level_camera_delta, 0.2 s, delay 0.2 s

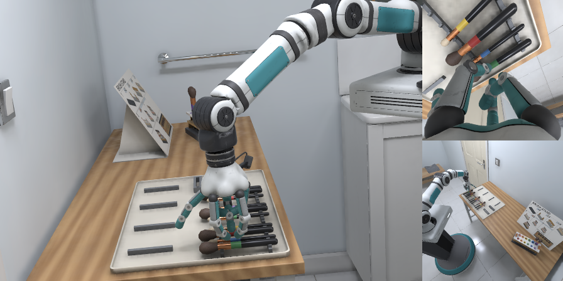R -6 510 1152, 5 100 1, 2 0 -100, 22, tips 0 -16 146, -20 7 93, 12 16 146, -12 17 147, -110 -36 130. Base. Camera 571, -3 26 97, 100 10 0

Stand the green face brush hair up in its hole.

R500502500500500500501t500500500i500500500m500500500r500500500l499499499 B500500500
